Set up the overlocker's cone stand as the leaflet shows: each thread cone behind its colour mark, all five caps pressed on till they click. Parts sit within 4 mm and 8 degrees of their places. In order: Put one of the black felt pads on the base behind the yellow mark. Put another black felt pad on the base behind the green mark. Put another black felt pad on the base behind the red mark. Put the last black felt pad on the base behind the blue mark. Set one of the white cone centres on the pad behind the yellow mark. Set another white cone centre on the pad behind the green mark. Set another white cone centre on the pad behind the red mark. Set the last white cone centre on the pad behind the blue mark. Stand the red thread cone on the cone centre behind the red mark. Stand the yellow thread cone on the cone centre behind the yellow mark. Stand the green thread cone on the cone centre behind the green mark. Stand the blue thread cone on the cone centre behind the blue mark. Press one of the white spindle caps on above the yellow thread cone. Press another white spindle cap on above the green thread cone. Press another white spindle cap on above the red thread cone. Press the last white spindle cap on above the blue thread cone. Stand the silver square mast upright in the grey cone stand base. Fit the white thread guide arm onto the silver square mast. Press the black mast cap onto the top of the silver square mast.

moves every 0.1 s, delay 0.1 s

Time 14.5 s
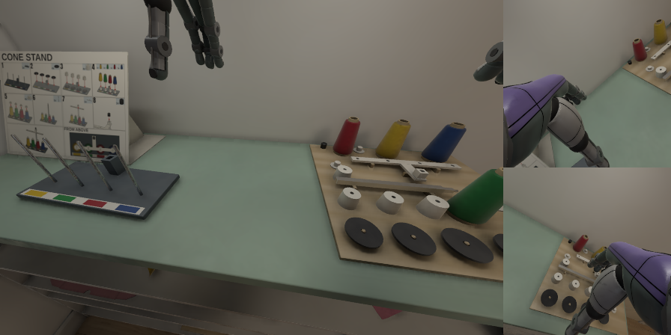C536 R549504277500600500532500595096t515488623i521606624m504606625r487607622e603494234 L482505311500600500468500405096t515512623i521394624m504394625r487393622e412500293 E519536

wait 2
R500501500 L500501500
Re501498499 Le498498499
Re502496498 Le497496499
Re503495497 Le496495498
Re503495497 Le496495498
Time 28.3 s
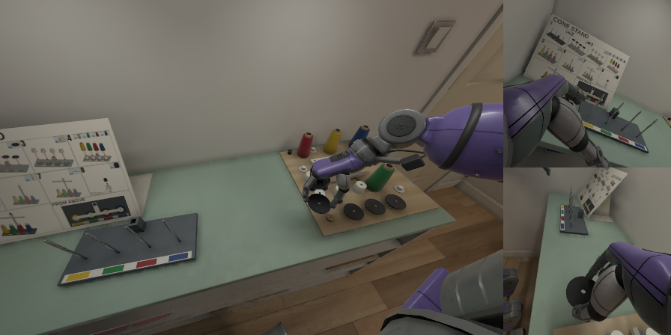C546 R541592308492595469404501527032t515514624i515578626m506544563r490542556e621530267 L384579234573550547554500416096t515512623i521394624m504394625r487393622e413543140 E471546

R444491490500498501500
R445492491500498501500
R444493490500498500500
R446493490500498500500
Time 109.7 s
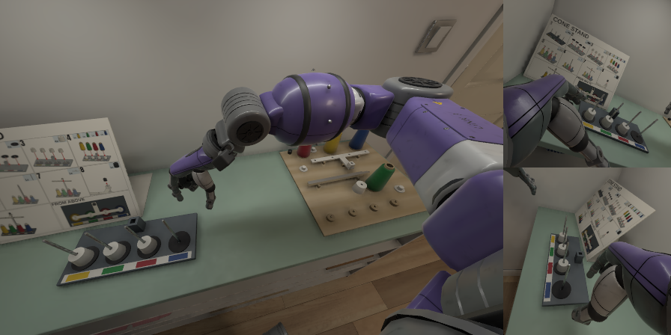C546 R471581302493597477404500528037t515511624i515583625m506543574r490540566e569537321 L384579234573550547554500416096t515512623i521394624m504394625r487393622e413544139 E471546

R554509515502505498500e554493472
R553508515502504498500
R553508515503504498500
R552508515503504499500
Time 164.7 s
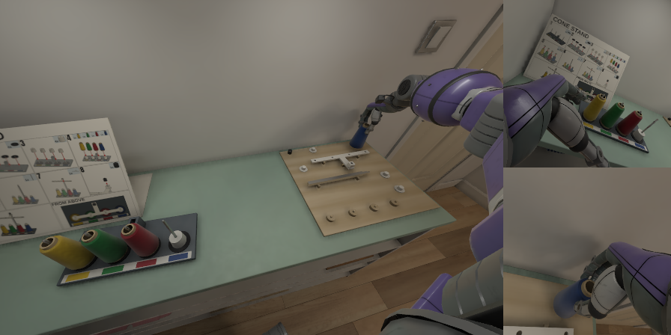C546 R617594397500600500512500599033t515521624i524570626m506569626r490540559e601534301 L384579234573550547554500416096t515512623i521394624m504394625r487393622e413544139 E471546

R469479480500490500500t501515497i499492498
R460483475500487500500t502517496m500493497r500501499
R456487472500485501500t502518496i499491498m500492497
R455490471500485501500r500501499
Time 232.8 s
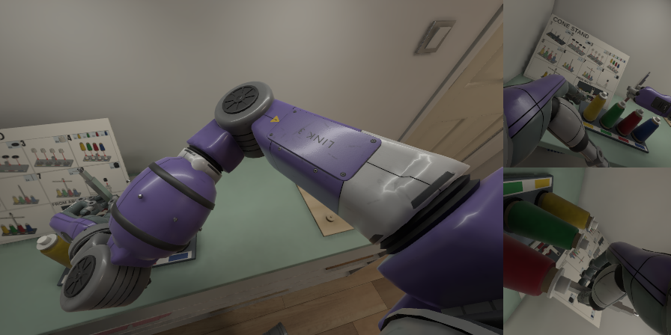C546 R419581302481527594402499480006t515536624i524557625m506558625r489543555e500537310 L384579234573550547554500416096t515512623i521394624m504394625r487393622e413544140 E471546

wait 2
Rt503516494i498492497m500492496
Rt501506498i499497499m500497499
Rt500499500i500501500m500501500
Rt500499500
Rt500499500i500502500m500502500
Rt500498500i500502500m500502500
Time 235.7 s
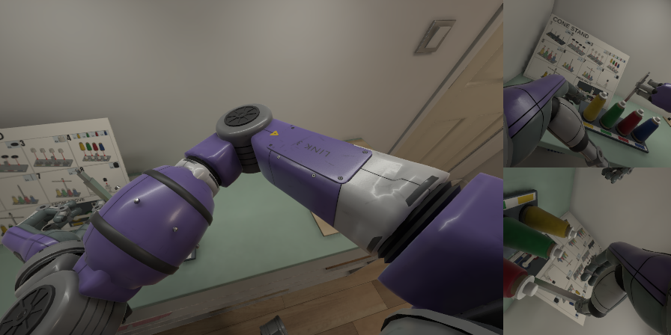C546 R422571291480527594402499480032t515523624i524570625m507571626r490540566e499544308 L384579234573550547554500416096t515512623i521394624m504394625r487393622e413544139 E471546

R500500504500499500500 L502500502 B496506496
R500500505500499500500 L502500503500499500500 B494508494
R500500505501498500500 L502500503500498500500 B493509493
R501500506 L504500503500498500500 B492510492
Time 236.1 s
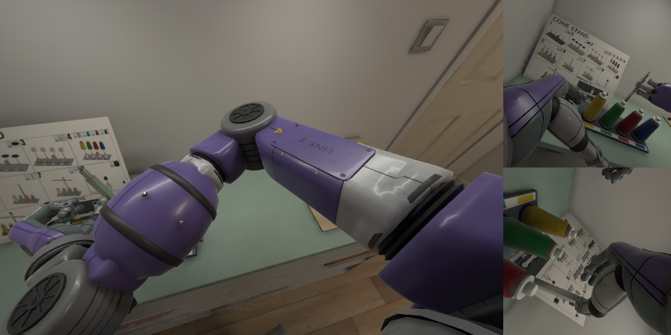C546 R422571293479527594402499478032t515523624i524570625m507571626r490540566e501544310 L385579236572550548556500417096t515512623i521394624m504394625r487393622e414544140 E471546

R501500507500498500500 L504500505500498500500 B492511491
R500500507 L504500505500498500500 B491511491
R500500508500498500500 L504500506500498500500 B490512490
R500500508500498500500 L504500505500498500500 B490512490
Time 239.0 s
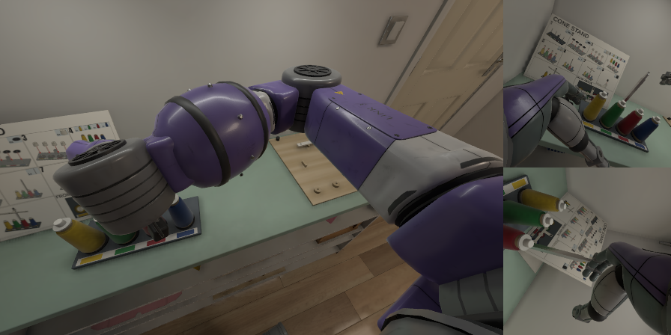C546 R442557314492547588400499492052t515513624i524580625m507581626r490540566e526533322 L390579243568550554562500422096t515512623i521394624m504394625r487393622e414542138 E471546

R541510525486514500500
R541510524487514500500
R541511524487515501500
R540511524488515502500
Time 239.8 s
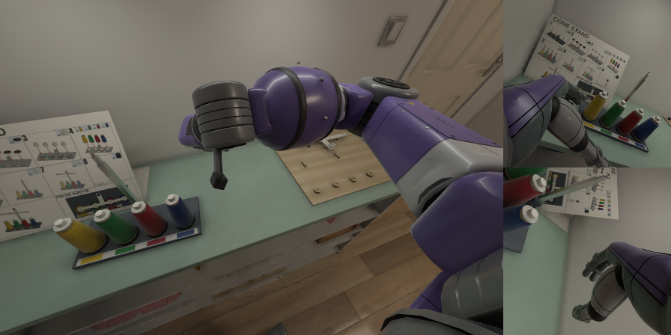C546 R478567333521577560406499534052t515513624i524580625m507581626r490540566e560538323 L390579243568550554562500422096t515512623i521394624m504394625r487393622e414542138 E471546

R536509522491517505500e533502490
R535510521492517504500e530502489
R535509521493517504500e528501488
R533509520494517505500e527501488
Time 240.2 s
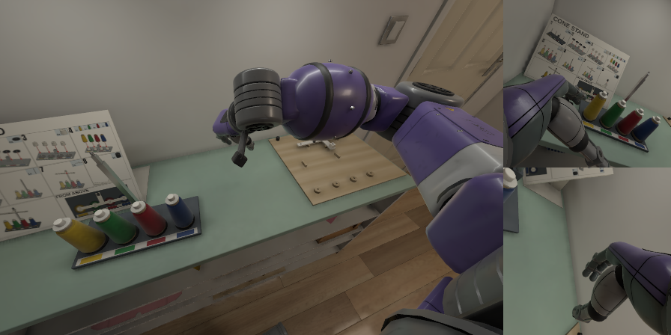C546 R494571342529586543417500556052t515513624i524580625m507581626r490540566e574539319 L390579243568550554562500422096t515512623i521394624m504394625r487393622e414542138 E471546

R532510519494517505500e523500489
R532508519495517505500
R532508519496518505500
R530509518496518505500
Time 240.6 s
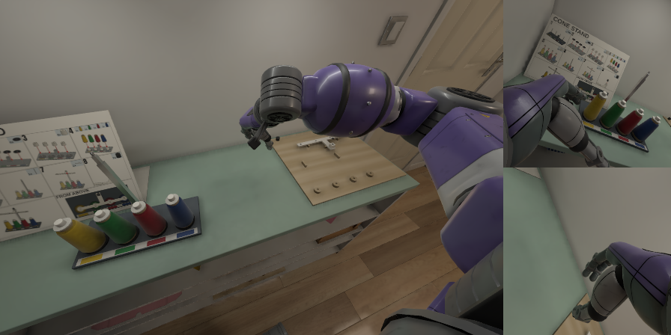C546 R509576350531591527434500576052t515513624i524580625m507581626r490540566e585539313 L390579243568550554562500422096t515512623i521394624m504394625r487393622e414542138 E471546

R530509518497518505500
R530508517498518504500
R530508517498518504500
R529508517498518505500
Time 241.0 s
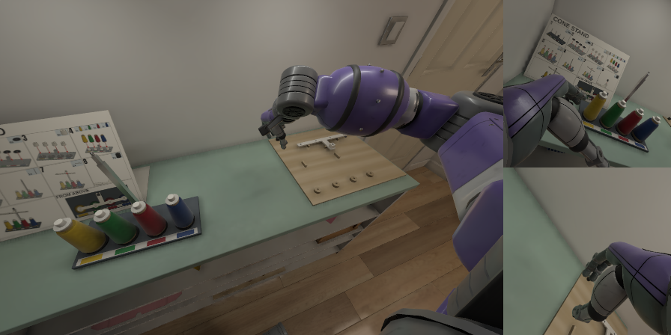C546 R522579357530594514457500590052t515513624i524580625m507581626r490540566e592539309 L390579243568550554562500422096t515512623i521394624m504394625r487393622e414542138 E471546

R528508516499518505500
R527507515499518504500
R527507515499518504500
R527507515500519504500
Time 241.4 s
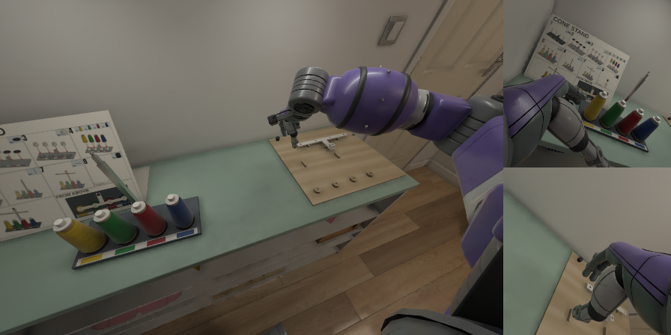C546 R534583363525597504483500599052t515513624i524580625m507581626r490540566e595539306 L390579243568550554562500422096t515512623i521394624m504394625r487393622e414542138 E471546

R526507514500518503500e504497497
R526507515501518503500
R525507514501518503500
R526508514501519503500
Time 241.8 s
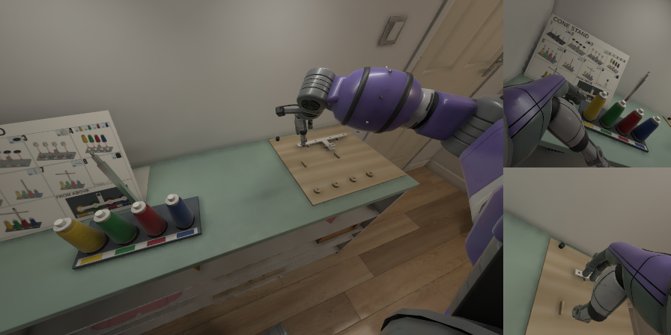C546 R544586369521598498507500600052t515513624i524580625m507581626r490540566e597538305 L390579243568550554562500422096t515512623i521394624m504394625r487393622e414542138 E471546

R525507514501519503500
R525507513501518503500
R525507513501518503500
R525507513502518502500
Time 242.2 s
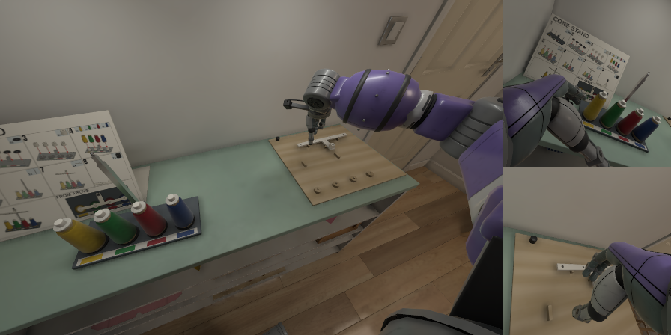C546 R555589375515599494535500594052t515513624i524580625m507581626r490540566e597539304 L390579243568550554562500422096t515512623i521394624m504394625r487393622e414542138 E471546

R525508513502518502500
R525508514502519503500
R525508514503519503500
R525508513503518502500
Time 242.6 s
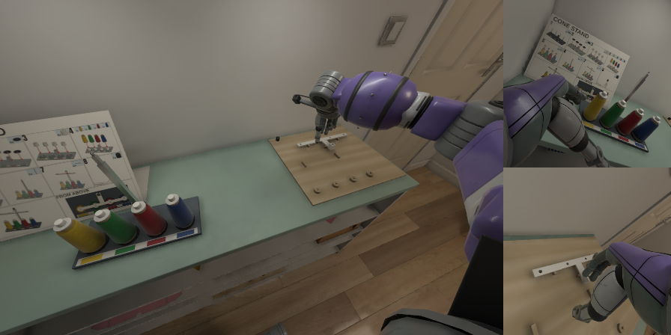C546 R567593381507599493562501578052t515513624i524580625m507581626r490540566e596540305 L390579243568550554562500422096t515512623i521394624m504394625r487393622e414542138 E471546

R525509513503518501500e492501507
R525510513503519501500
R525510513503519502500
R525513512503518502500
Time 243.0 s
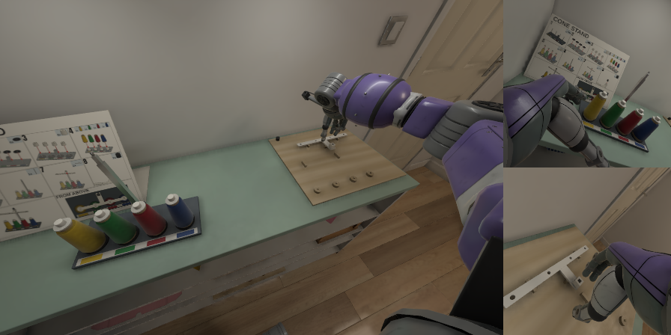C546 R578597387503600496582500557052t515513624i524580625m507581626r490540566e593541308 L390579243568550554562500422096t515512623i521394624m504394625r487393622e414542138 E471546

R524515512503517501500
R517515509502513500500
R512515506502509500500
R506509503
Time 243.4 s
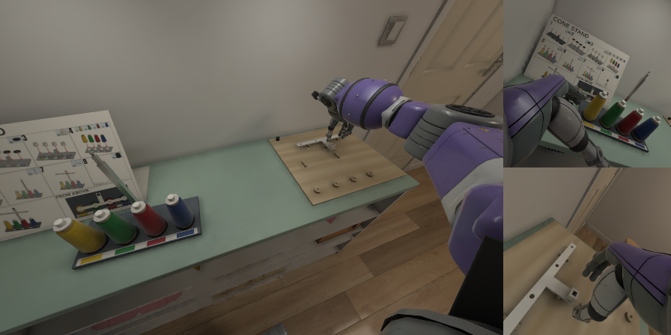C546 R587602391500600498593501538052t515513624i524580625m507581626r490540566e587545311 L390579243568550554562500422096t515512623i521394624m504394625r487393622e414542138 E471546

R502503501501501500500
hold
hold
R497506500t500506500i500495500m500494500
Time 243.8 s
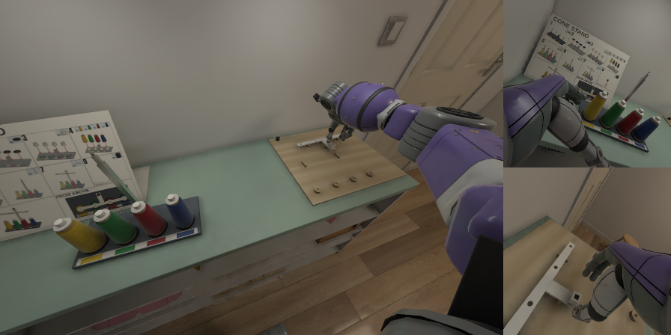C546 R589605393500600500595500532052t515513624i524580625m507581626r490540566e586546312 L390579243568550554562500422096t515512623i521394624m504394625r487393622e414542138 E471546

R495513500
R496518501t500506500i500495500m500494500
R498520501t500504500i500495500m500494500
R500517500t500504500i500495500m500494500
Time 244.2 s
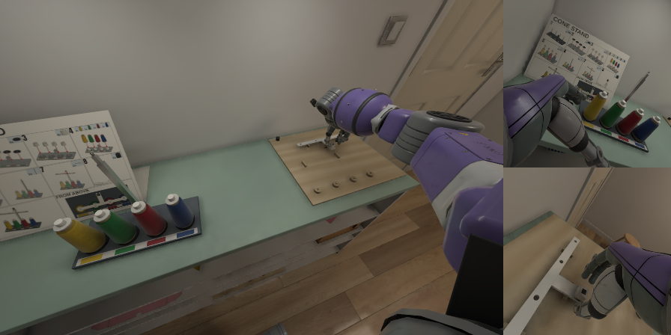C546 R588611393500600500595500532039t515520624i524574625m507574626r490540566e584548312 L390579243568550554562500422096t515512623i521394624m504394625r487393622e414542138 E471546

R499512500t500504500i500495500m500494500
R500506500t500504500i500495500m500494500
R500502500t500504500i500495500m500494500
Rt500505500i500495500m500494500
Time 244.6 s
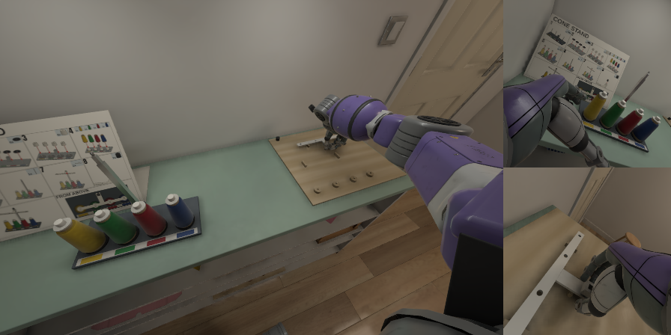C546 R588615393500600500595500532027t515524625i524568625m507566626r490540566e582550312 L390579243568550554562500422096t515512623i521394624m504394625r487393622e414542138 E471546

Rt500505500i500495500m500494500
Rt499500500i500495500m500499500
Ri500495500
Rt500507498i499498499m499495498
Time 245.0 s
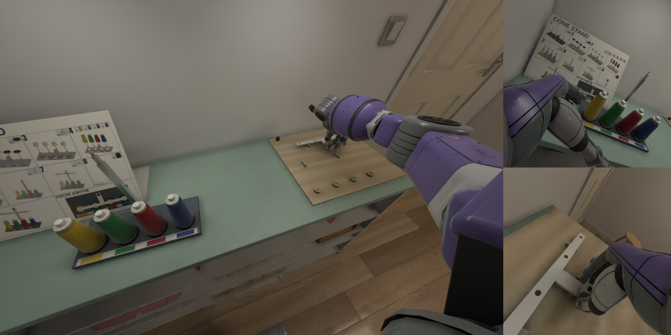C546 R588615393500600500595500532021t515526625i524563626m507562626r490540566e582550313 L390579243568550554562500422096t515512623i521394624m504394625r487393622e414542138 E471546

Rt502516496i499496498m499492497r500500498
Rt502521494i499493497m499490496r500500497
Rr500500497
R500495500r500500497
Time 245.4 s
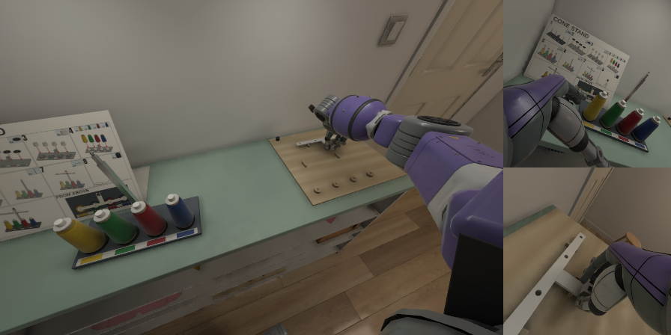C546 R588615393500600500595500532019t515528624i524562625m506561626r490540563e582550312 L390579243568550554562500422096t515512623i521394624m504394625r487393622e414542138 E471546

R500486500t501518495m500490496r500500497
R497475498500499500500r500500497
R491464495500495500500
R481463491500490500500r500501497
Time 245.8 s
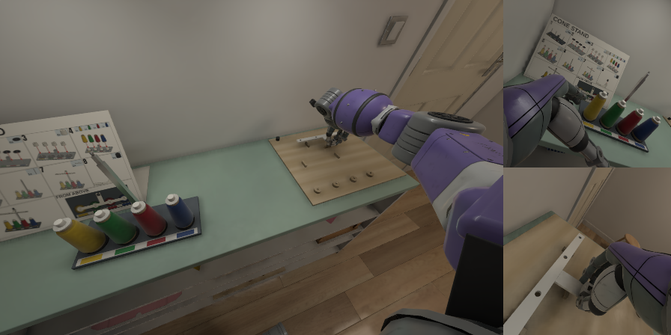C546 R587608392500600500594500534019t515528624i524562625m506561626r490541560e584548312 L390579243568550554562500422096t515512623i521394624m504394625r487393622e414542138 E471546

R471471486500485500500t502520494i498491497m499489495e519485490
R466479484499482500500t502521493r500501498e515488492
R465482483499481500500r500501498e512491493
R463484483499481500500e510493493
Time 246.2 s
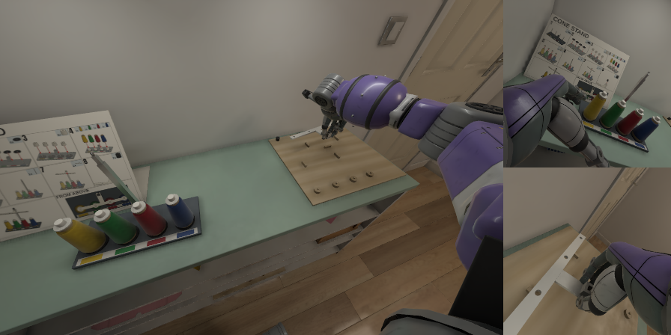C546 R576597387500600501586499551019t515528624i523562625m506561625r490542557e592542308 L390579243568550554562500422096t515512623i521394624m504394625r487393622e414542138 E471546

R463485483500481500500
R464487483499481501500
R463487483499480501500
R464487484500481500500
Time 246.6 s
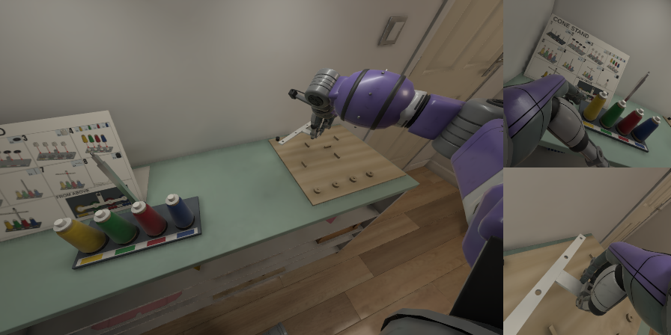C546 R559590379500600500565500576018t516528624i523562625m506561625r490542556e595540306 L390579243568550554562500422096t515512623i521394624m504394625r487393622e414542138 E471546

R464487484500481500500
R463487483499481501500
R463487483499481501500t501520494r500501500
R464487483500481500500
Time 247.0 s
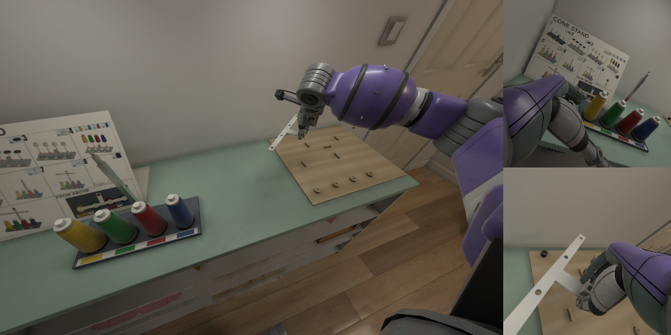C546 R543584372500600500541500591018t516528624i523562625m506561625r490542556e595539306 L390579243568550554562500422096t515512623i521394624m504394625r487393622e414542138 E471546

R465487484500481500500e496496504
R463487483500481501500
R463487483499481501500
R464488483499481500500
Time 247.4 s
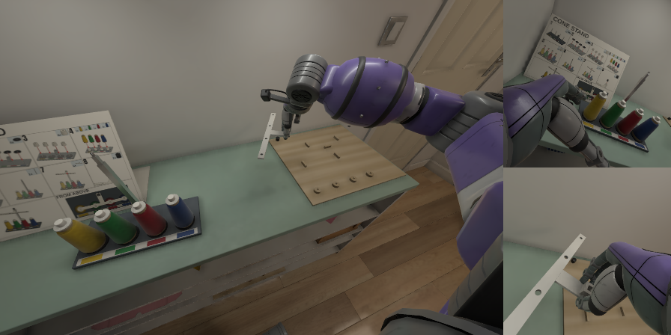C546 R529579366500600501517499598018t515528624i523562625m506561625r490543556e593538308 L390579243568550554562500422096t515512623i521394624m504394625r487393622e414542138 E471546

R464487484500481500500
R464487484500481500500
R465488484500481501500
R465487483500481501500e485497509
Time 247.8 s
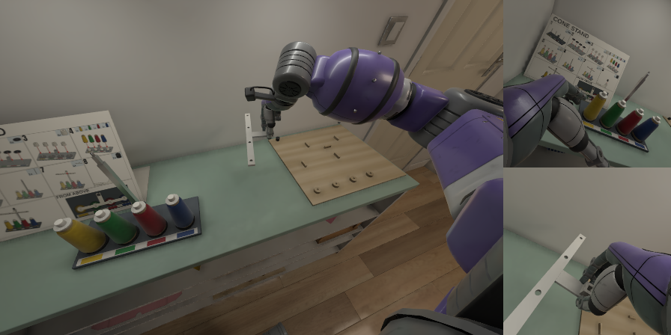C546 R513574359501600500489500599018t515528624i523562625m506561625r490543556e588539312 L390579243568550554562500422096t515512623i521394624m504394625r487393622e414542138 E471546

R464487483500481500500e484496510
R465487484500482500500t500520494
R464488483499481500500
R464487484499481500500
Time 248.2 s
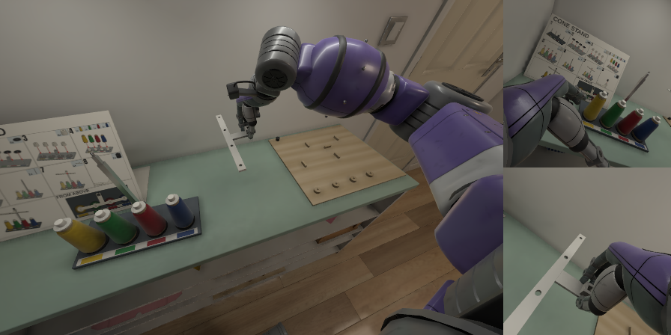C546 R496567351500600501458500591018t515528624i523562625m506561625r490543556e580538316 L390579243568550554562500422096t515512623i521394624m504394625r487393622e414542138 E471546

R465487484500482501500
R465487484500482501500
R464487483500481500500e475495509
R463487483500480500500e474493508
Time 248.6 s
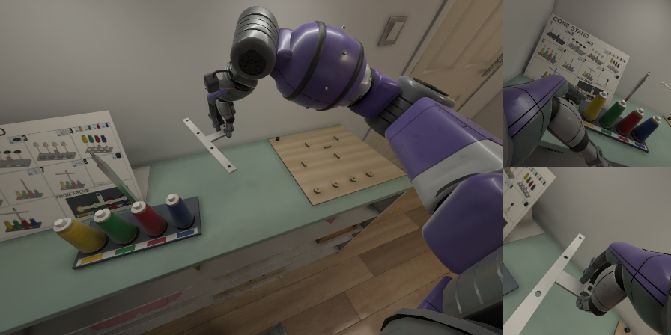C546 R480562343500600500434500575018t515528624i523562625m506561625r490543556e570537320 L390579243568550554562500422096t515512623i521394624m504394625r487393622e414542138 E471546

R465488484500481501500
R465487484500481501500
R465488484500482500500
R464486483500482500500
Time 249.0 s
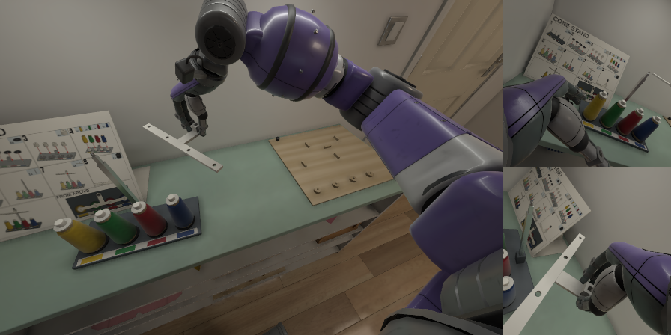C546 R465557336500600500415500553018t515528624i523562625m506561625r490543556e558535324 L390580243568550554562500422096t515512623i521394624m504394625r487393622e414542138 E471546

R464487483500481500500
R464487483499481501500
R464487483499481501500
R465488484500481500500
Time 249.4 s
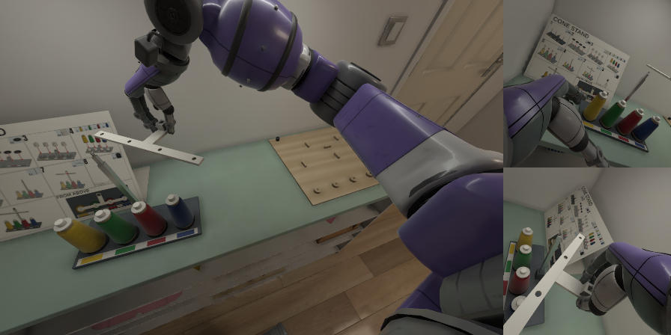C546 R449551329500600500404500527018t515528624i523562625m506561625r490543556e543533325 L390579243568550554562500422096t515512623i521394624m504394625r487393622e414542138 E471546

R465490484500482500500e465491495
R465491483500482501500e464492493
R464493483500481501500e464492491
R463498483500481501500e462495488
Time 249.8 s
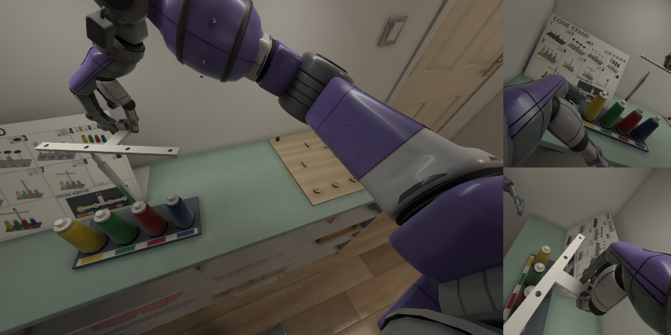C546 R433546322500600500400500499018t515528624i523562625m506561625r490543556e527529323 L390579243568550554562500422096t515512623i521394624m504394625r487393622e414542138 E471546

R465504484500482500500
R471510487500485500500
R483518492500491501500
R492516496501495501500
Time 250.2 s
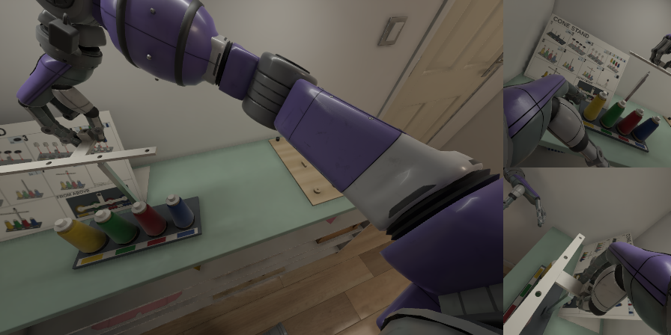C546 R420549316500600499403500475018t515528624i523562625m506561625r490543556e511528317 L390580243568550554562500422096t515512623i521394624m504394625r487393622e414542138 E471546

R498508499
hold
hold
hold
R499500499498499500500
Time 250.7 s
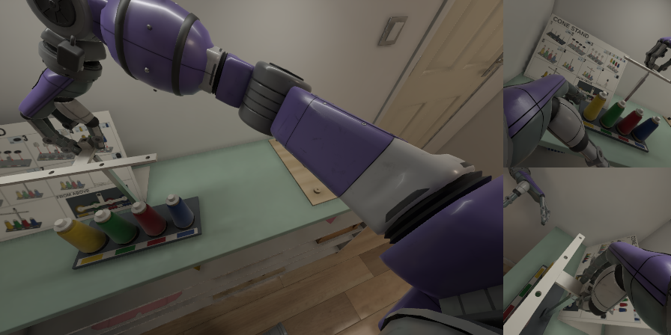C546 R419553315500600500404500472018t515528624i523562625m506561625r490543556e509531316 L390580243568550554562500422096t515512623i521394624m504394625r487393622e414542138 E471546

R498500498496498500500
R497500498496497499500
R497499499497498499500
R498499499498499499500
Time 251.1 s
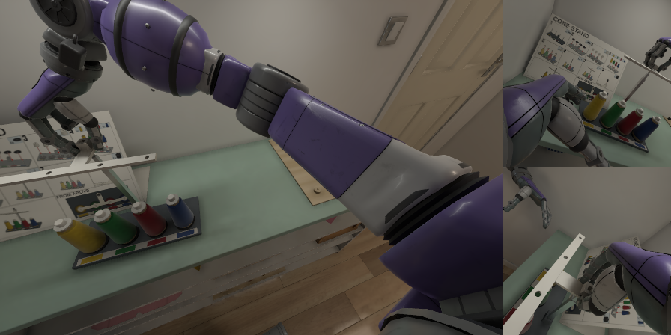C546 R418553314500600496405499470018t515528624i523562625m506561625r490543556e507531315 L390579243568550554562500422096t515512623i521394624m504394625r487393622e414542138 E471546

hold
hold
hold
R500501500
R500503500
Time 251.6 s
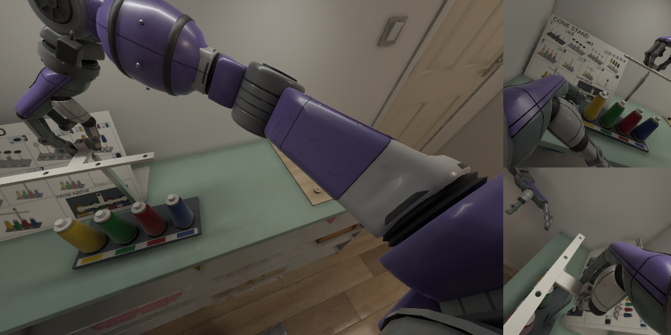C546 R417553314501600495405500469018t515528624i523562625m506561625r490543556e506531314 L390580243568550554562500422096t515512623i521394624m504394625r487393622e414542138 E471546

R501505500
R500506501501499501500
R500506501
R500506500500500500500
